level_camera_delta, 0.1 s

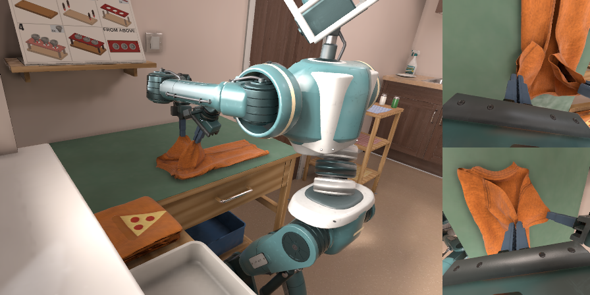R -62 400 1003, -30 88 36, -63 -46 62, 3. L -132 425 1117, 4 99 -12, 38 -12 -92, 2. Base. Camera 516, 3 39 92, 100 -7 0

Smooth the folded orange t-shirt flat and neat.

R500500500500500500502 L498477493499497499498 B500500500
